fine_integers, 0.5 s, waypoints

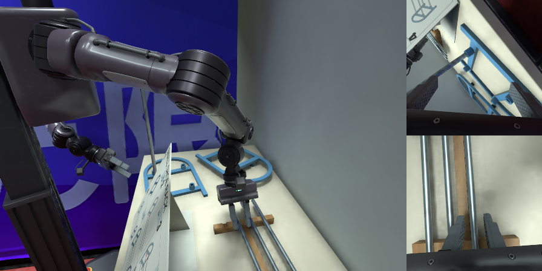R 395 -421 66, -11 -36 -93, -93 38 -4, 28. L 184 25 100, 62 -61 -49, 13 69 -71, 110. Base. Camera 47 -797 579, 48 78 -40, 84 -54 -5
39475,-42067,6613,15687,-23496,3534,2827,18421,2524,9990,-1921,22458,-10061,11000,0,0,0

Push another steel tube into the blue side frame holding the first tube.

39910,-41965,2496,15585,-23567,3495,2827,18437,2500,9995,-1921,22456,-10063,11000,13,-10,0
